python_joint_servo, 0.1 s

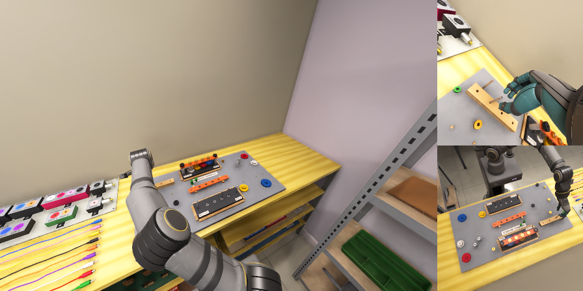R joints 123 -50 120 68 41 47 2, 615 215 110, 0 0 -100, 100 2 0, 18, tips 12 24 105, 20 55 105, 6 54 105. Torso joints 507. Base. Camera 20 122 624, 76 -35 -55, -42 -91 0
arm.servo_j([2.145, -0.879, 2.086, 1.186, 0.712, 0.812, 0.043])
arm.gripper.move(0.018)
arm.move_thumb(0.012, 0.024, 0.105)
arm.move_index(0.020, 0.055, 0.105)
arm.move_middle(0.006, 0.054, 0.105)
torso.move(0.507)
base.move(0.000, 0.000, 0.000)

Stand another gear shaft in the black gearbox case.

arm.servo_j([2.164, -0.914, 2.108, 1.178, 0.731, 0.784, 0.040])
base.move(0.000, 0.000, -0.001)
